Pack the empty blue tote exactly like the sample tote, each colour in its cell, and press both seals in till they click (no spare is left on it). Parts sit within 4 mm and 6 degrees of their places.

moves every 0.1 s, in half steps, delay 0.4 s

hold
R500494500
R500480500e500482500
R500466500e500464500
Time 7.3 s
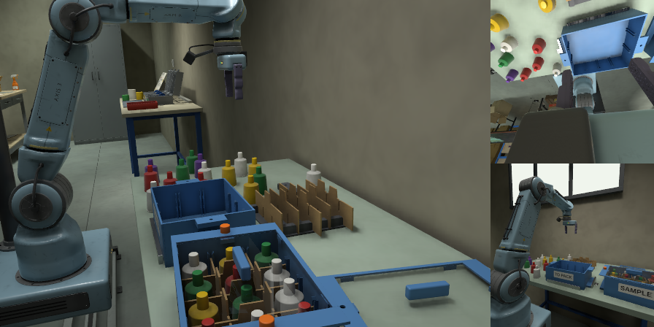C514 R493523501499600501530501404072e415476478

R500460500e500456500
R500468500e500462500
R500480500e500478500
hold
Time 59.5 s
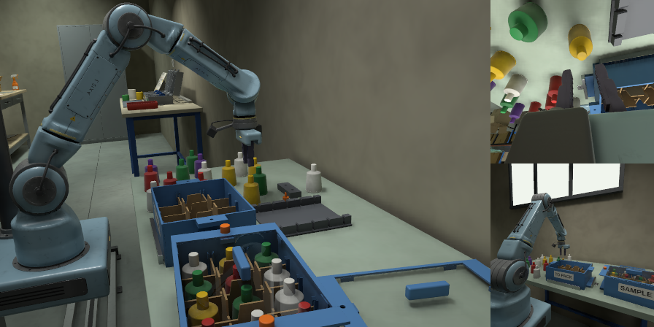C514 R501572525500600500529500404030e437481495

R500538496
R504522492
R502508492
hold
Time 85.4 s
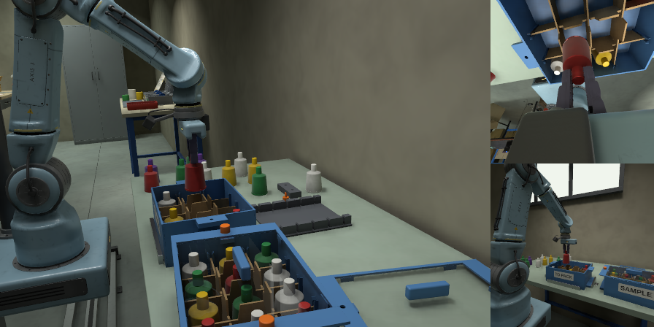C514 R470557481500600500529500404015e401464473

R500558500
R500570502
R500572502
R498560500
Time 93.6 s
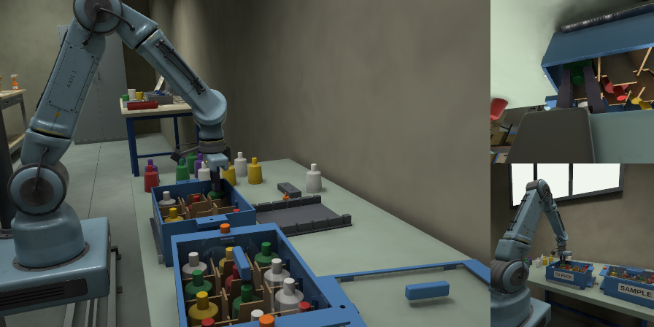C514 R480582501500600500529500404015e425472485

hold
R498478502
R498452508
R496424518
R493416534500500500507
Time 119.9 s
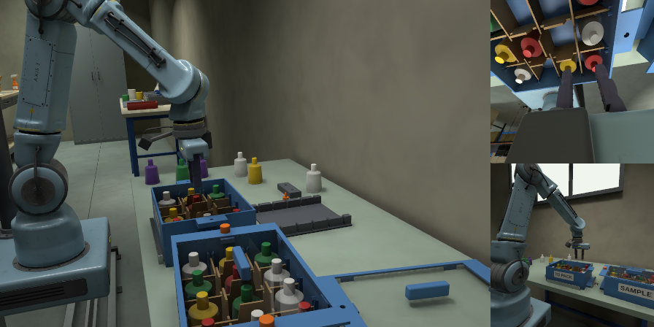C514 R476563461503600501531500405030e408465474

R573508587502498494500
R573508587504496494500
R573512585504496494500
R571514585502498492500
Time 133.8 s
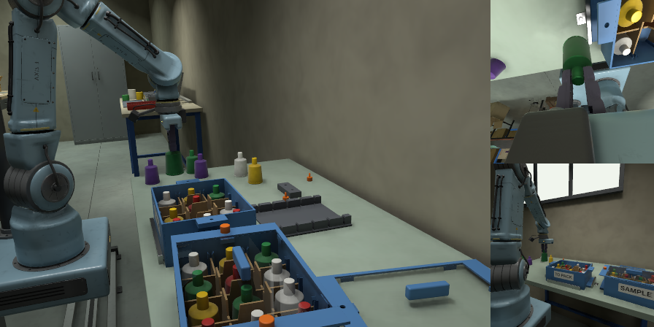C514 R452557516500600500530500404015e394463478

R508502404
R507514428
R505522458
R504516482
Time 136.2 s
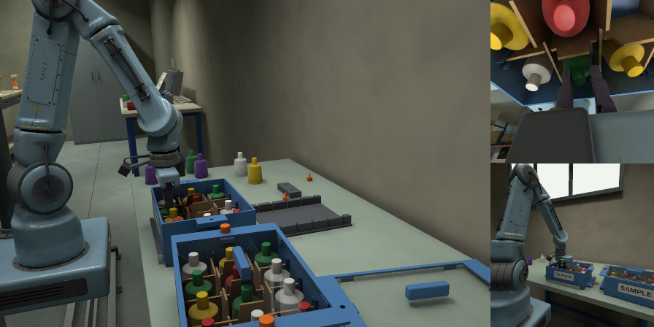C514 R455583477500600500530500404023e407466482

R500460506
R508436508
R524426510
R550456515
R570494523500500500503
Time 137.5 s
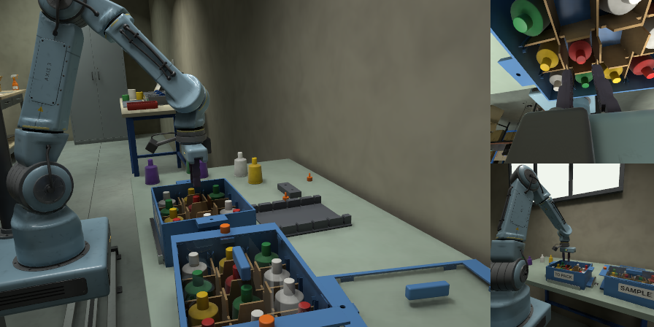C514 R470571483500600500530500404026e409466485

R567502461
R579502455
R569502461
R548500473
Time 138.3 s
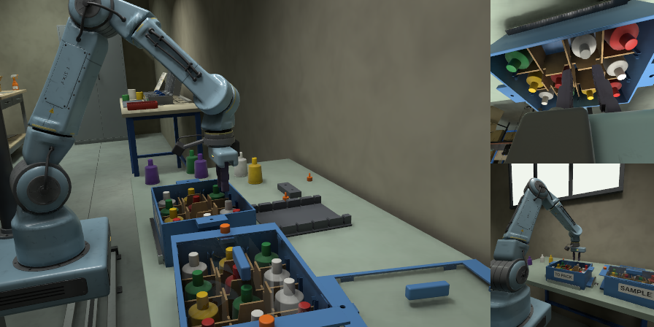C514 R487572474500600500530500405026e423472488

R500500522500500500504
R501500548
R503500576
R504502594e491508544
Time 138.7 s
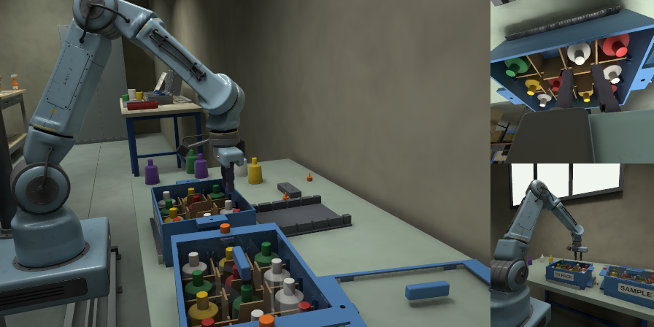C514 R490571472500600500530500405026e426473488

R504502604
R504502606
R504500606
R504500608
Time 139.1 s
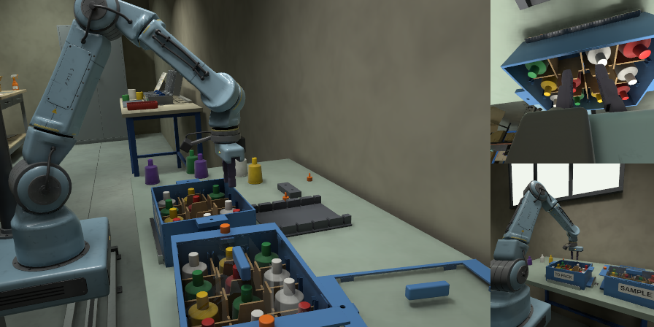C514 R490571484500600500530500404030e424473492

R504502608
R504502606
R504502608
R504500606e499526556
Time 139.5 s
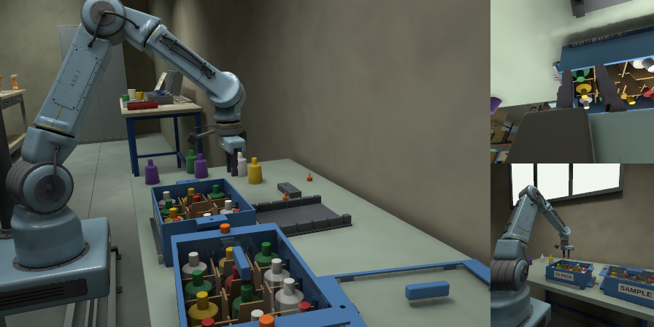C514 R491572507500600500530500405030e423476502

R504500606
R504502608
R506502606
R506502606
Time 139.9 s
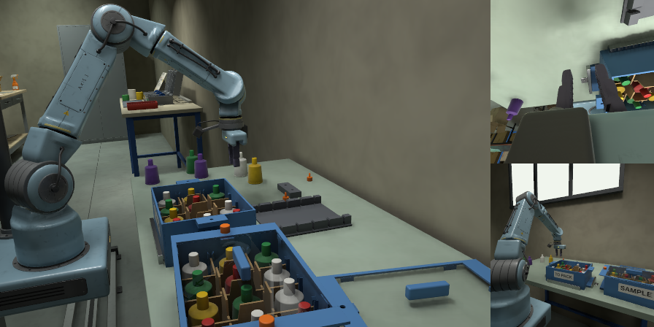C514 R492572528500600500530500405030e423480512

R504502606
R504502608
R504500606
R504502606
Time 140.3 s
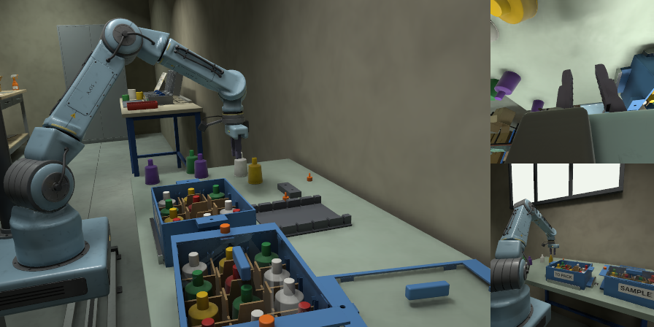C514 R493572554499600500530500405030e424487524

R504502604
R504502598
R503502578502502498500
R503502552
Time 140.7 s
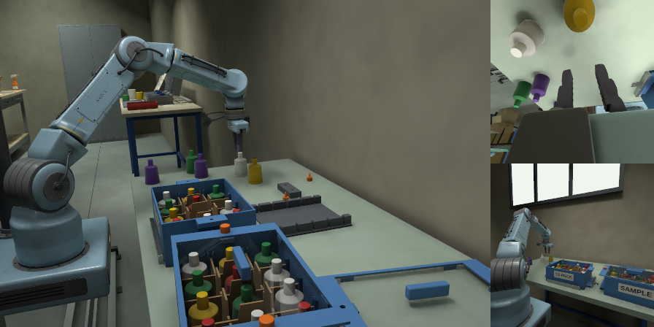C514 R493572577499600499530500405030e426497535

R500500526
hold
hold
hold
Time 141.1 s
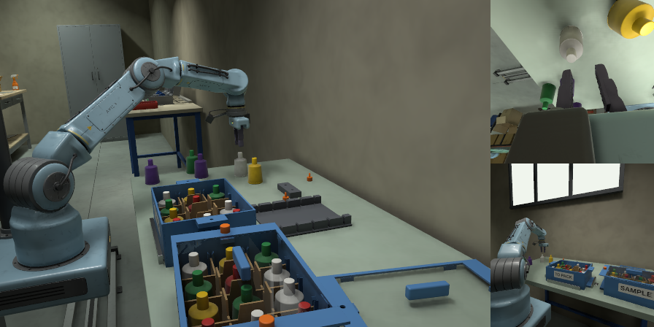C514 R494573596500600500529500404030e431511544

R502516500
R502532500
R502546500e498516512
R500546500
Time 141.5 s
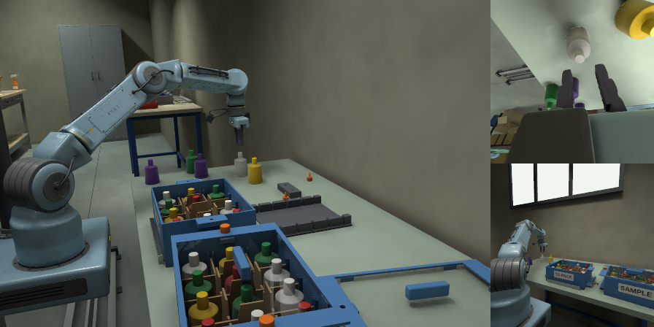C514 R494573598500600500529500404030e432514545

R502536496
R504518492
R502506494
R500502498
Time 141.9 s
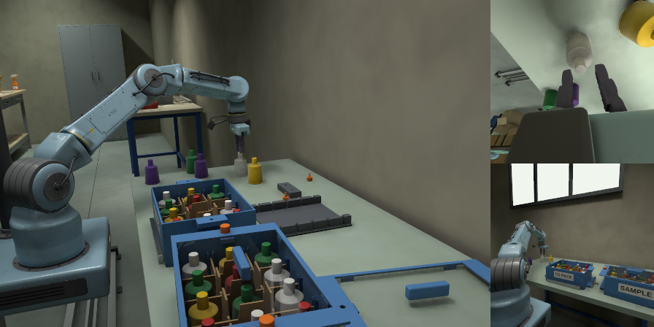C514 R494579598500600500529500404030e432516546

hold
R500500500500500500470
hold
hold
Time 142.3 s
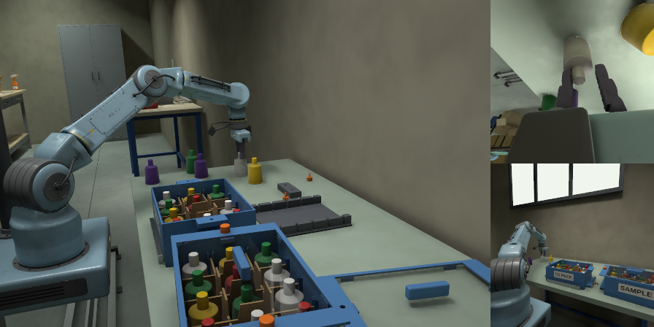C514 R494584597500600500529500404030e432517547

hold
hold
hold
hold
hold
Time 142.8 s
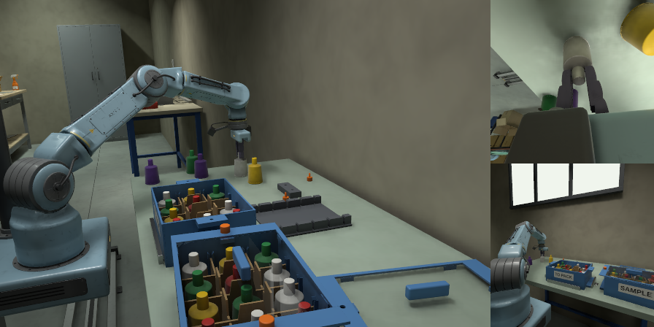C514 R494584597500600500529500404016e432517547

R500478498
R500456492
R498436470
R495432446
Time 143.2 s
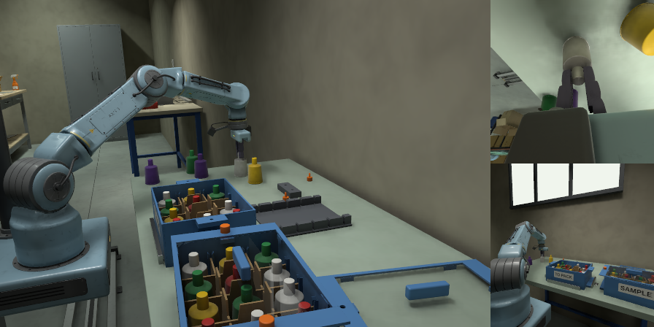C514 R494584597500600500529500404015e432517547

R495436424
R493448412
R492462404
R492470400e473438450
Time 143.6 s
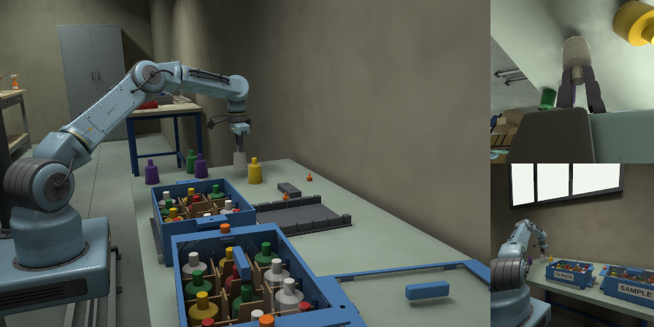C514 R494576595500600500529500404015e431512544

R492476396498500502500e475446450
R490482400
R490484396
R490488396
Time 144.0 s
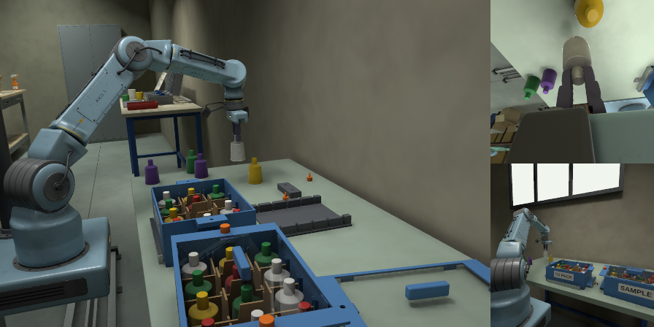C514 R493565579500600501529501404015e425495534

R492490396
R492492398
R490492396
R490492396
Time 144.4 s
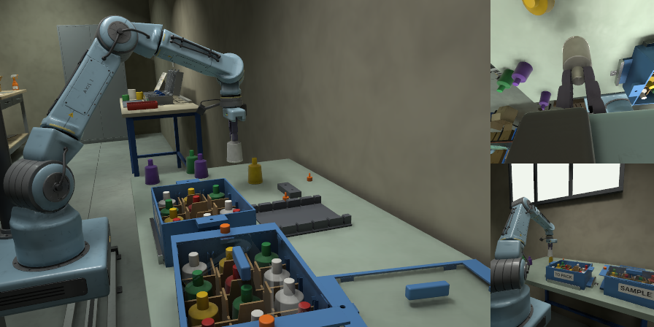C514 R491560557500600500529500404015e420484522

R492492396
R492494396e487480454
R490494394e487482458
R490496396
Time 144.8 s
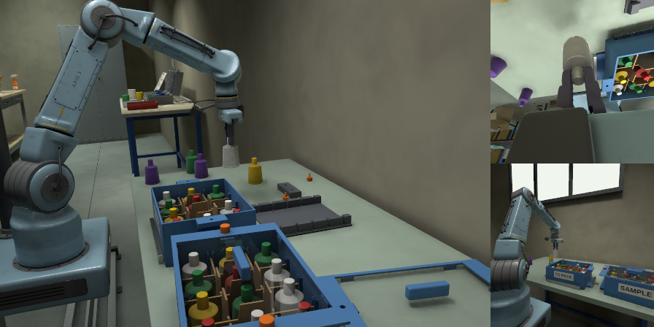C514 R489558531500600500529500404015e417476509

R492498398
R492500404
R493502428
R495506452
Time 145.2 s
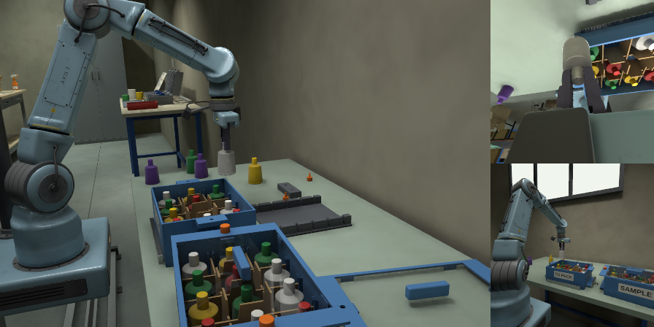C514 R487557509500600500529500404015e414471498

R498506476
hold
hold
hold
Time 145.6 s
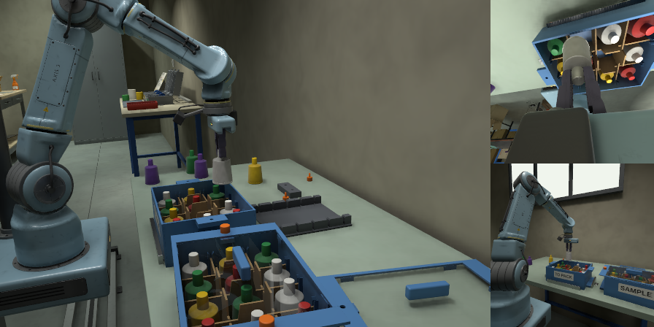C514 R486557489500600500529500404015e413469490

R500512502
R498528504
R498548504
R498560500
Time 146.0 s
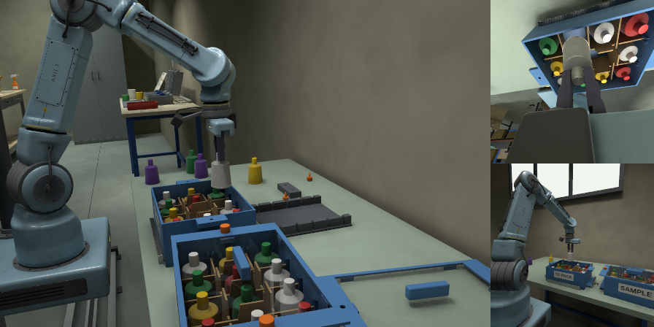C514 R486558486500600500529500404015e413468489

R498568500
R500570500
R500560500
R500544500
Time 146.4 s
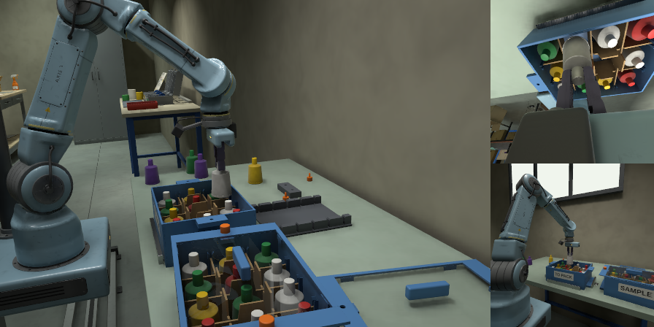C514 R485565486500600500529500404015e416470491

R500528500500498500500
R500520500500498500510
R498510500500500500508
hold
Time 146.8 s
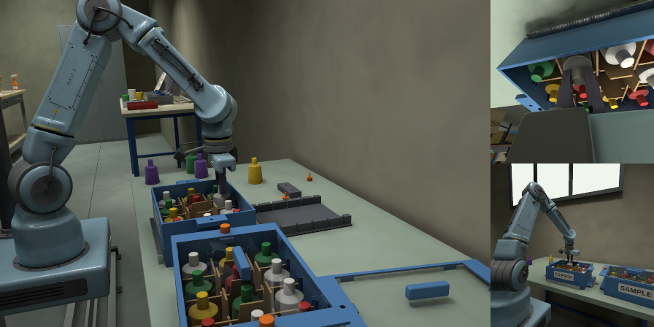C514 R485578486500600500529500404015e424474495

R500500500
hold
hold
hold
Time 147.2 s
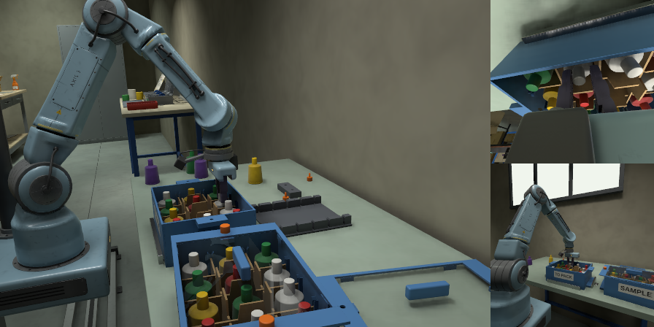C514 R485583486500600500530500404023e427475496

R500478504e484494504
R498454508
R496428514
R494414522
R487422548
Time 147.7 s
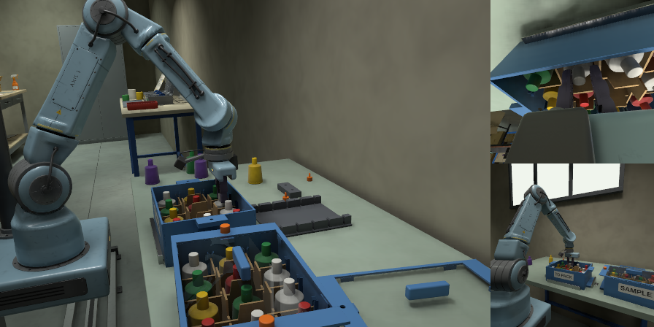C514 R485583486500600500530500404023e427475496

R481444574500500500507
R475474592
R472498600
R474510604
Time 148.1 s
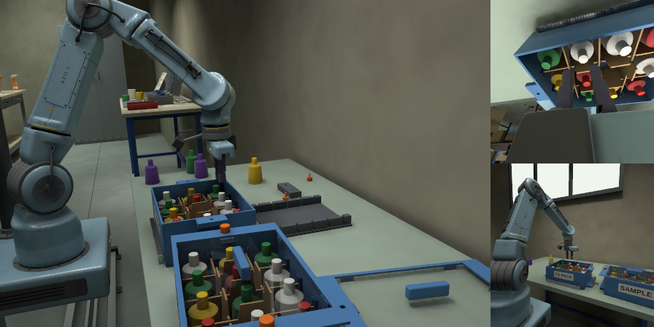C514 R484568489500600500530500404023e417471494

R474512604
R474510602e489512546
R472510602
R472512604
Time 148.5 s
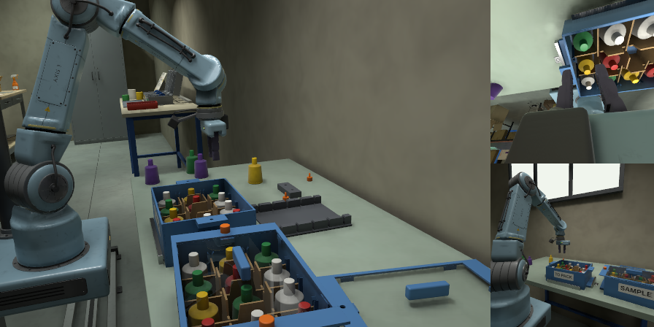C514 R479561508500600500529500404030e410469496

R472512602
R472512604
R472510604
R474510604
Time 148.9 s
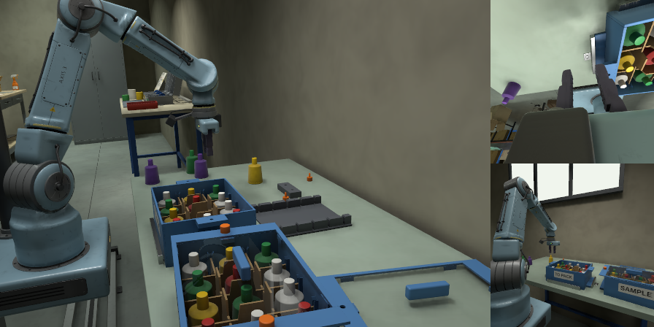C514 R473564531500600500530500404030e407471505

R474510602e489530558
R472512602
R472512602
R472512604
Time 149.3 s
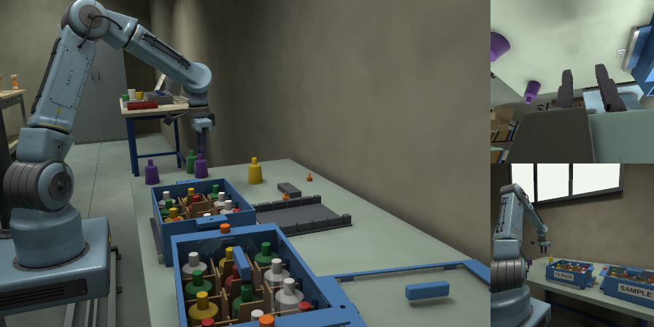C514 R467566553500600500530500404030e406476516

R474512604
R472510604
R474510602
R474510600502500498500
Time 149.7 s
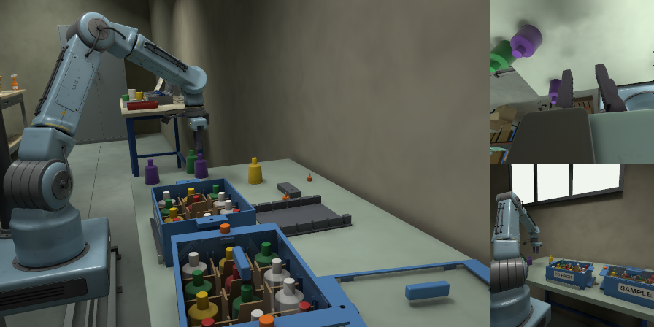C514 R461568576500600499530500404030e404483528

R474512594
R479510574
R487506550
R494502526
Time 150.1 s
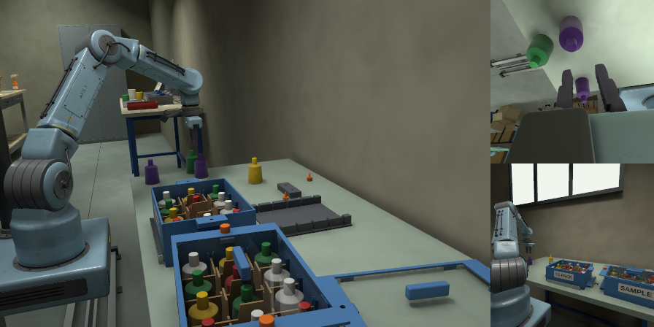C514 R455570596499600499530500404030e404493541

hold
hold
hold
R500516500e494506506
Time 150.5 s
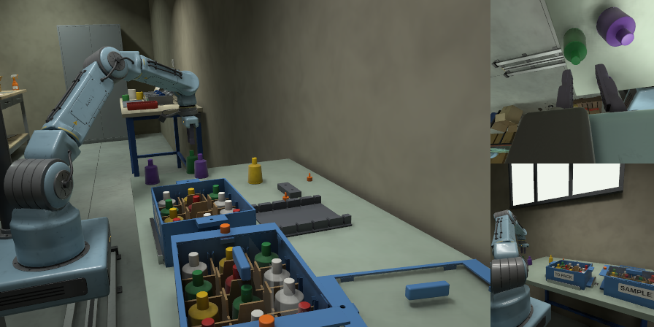C514 R450573615500600500530500404030e404503550

R500532498
R498544498
R498544496
R500534494
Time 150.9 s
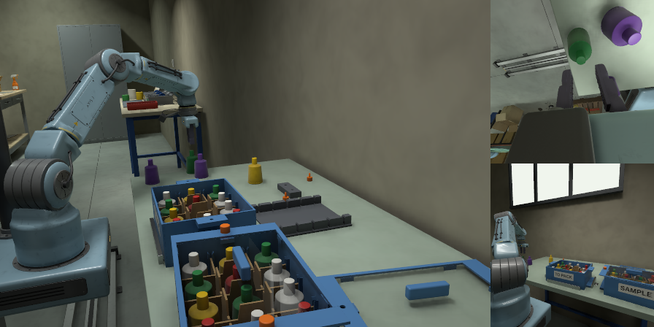C514 R450573616500600500530500404030e404504550

R502518492
R502506494
R500502498
hold
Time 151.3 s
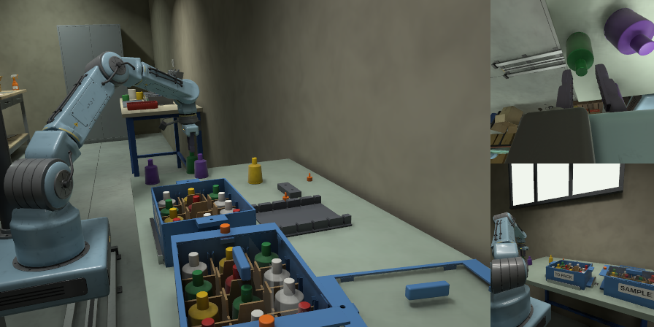C514 R449581615500600500530500404030e403506552

R500500500500500500470
hold
hold
hold
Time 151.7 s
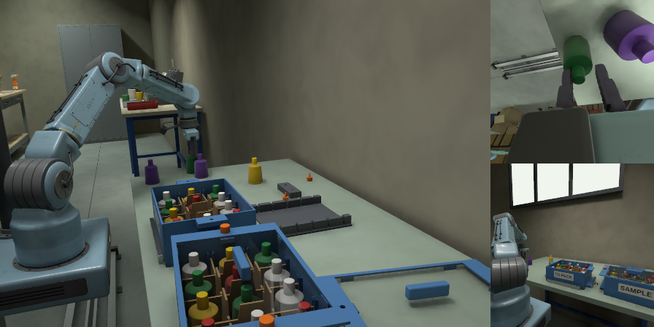C514 R450584614500600500530500404030e403506552

hold
hold
hold
hold
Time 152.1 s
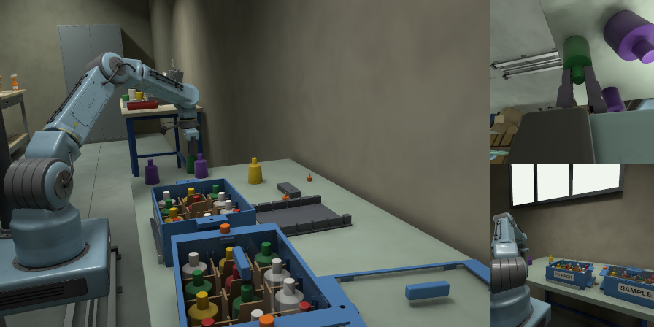C514 R450584614500600500530500404016e403506552

R502476498
R502450496
R504424482
R505410466
R509412444
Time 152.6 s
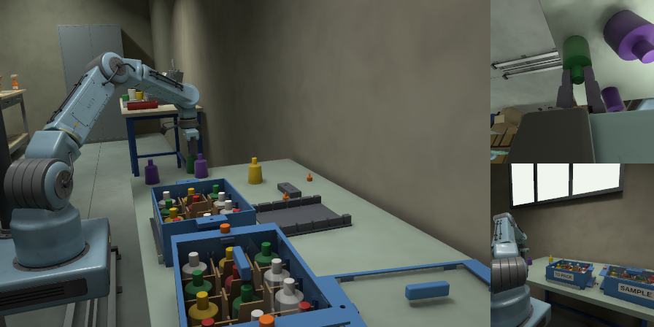C514 R450584614500600500530500404015e403506552

R511424426
R515446410
R516458400e487442434
R518472394e489448434
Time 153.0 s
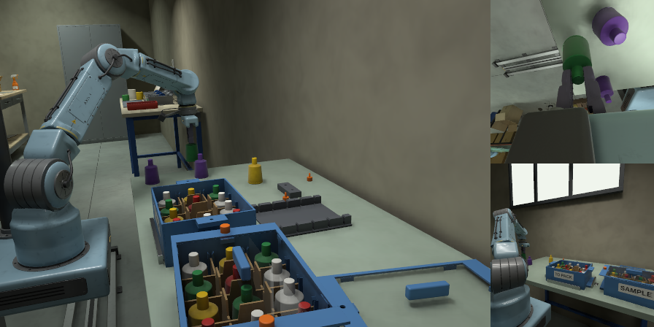C514 R450572612500600500530500404015e403499546

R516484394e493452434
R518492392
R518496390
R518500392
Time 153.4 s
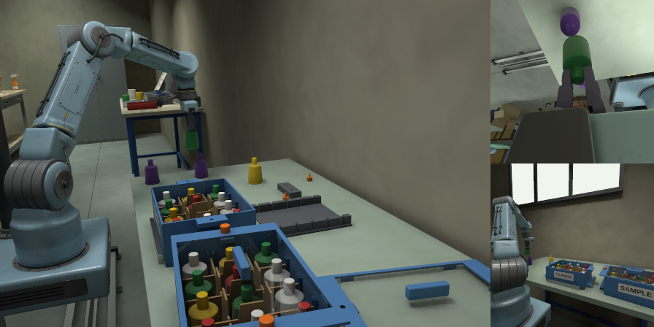C514 R454556592500600501530501404015e401485532

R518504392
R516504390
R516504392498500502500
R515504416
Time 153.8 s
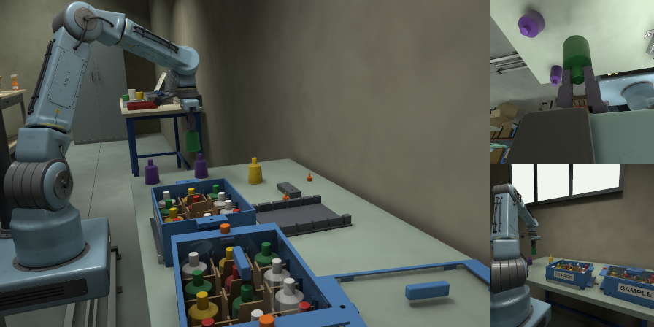C514 R458553568500600501530501405015e399475517

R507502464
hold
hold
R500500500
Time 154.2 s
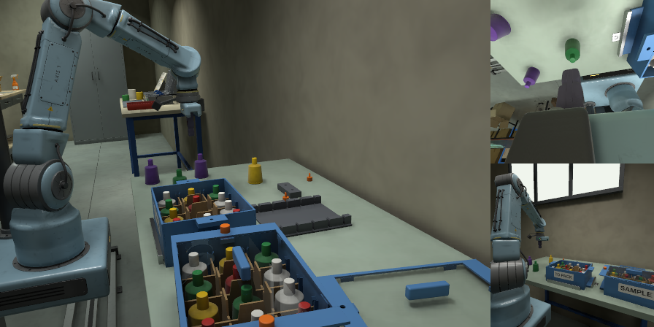C514 R461554547500600501530501404000e400469503

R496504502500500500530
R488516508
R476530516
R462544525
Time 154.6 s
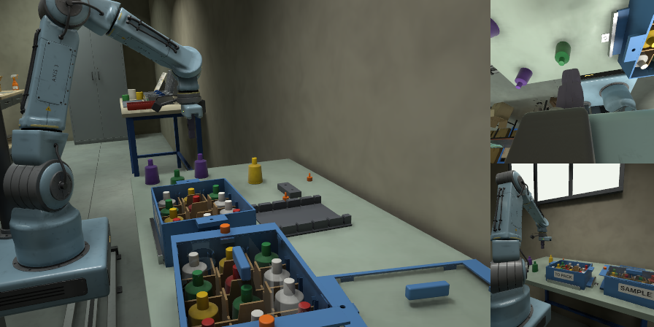C514 R462554540500600500530500404000e400468501

R454556531
R453560533
R456554529
R468536519
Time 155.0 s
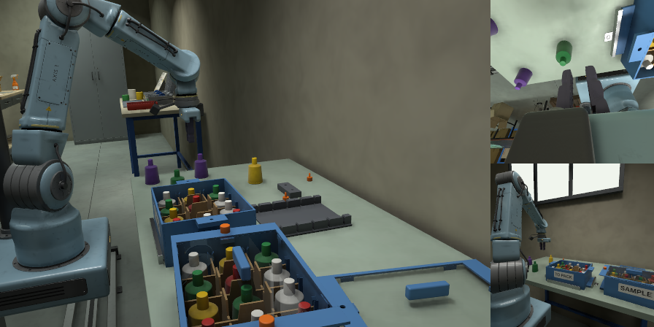C514 R460558541500600500530500405025e399469502

R480522512
hold
hold
hold
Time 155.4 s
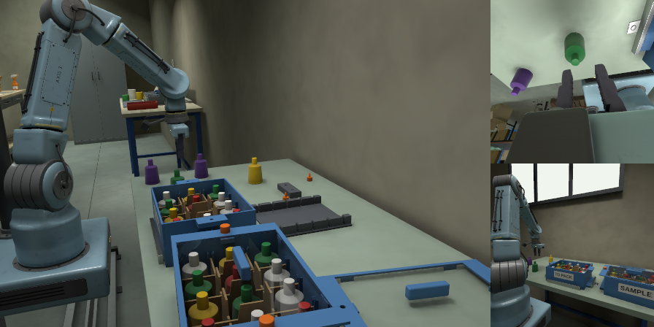C514 R450570548500600500530500404030e398471508

R500500500
R500502500
R500512498
R498528494500500498500
